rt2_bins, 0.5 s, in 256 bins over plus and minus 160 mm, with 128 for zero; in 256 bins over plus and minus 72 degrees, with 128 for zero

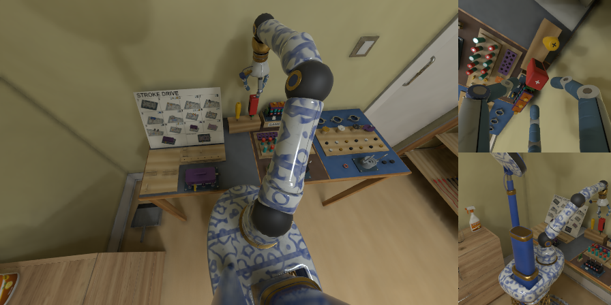R 607 -154 263, 6 -6 -100, 99 -13 7, 60, tips 0 -38 146, 33 19 146, -33 19 147. Base. Head -14 57. Camera 8 134 719, 52 -13 -84, -25 -97 0

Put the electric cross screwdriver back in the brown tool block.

1 128 128 128 128 128 128 147 128 128 128 128 128 128 128 128 128 128 128 128 128 128
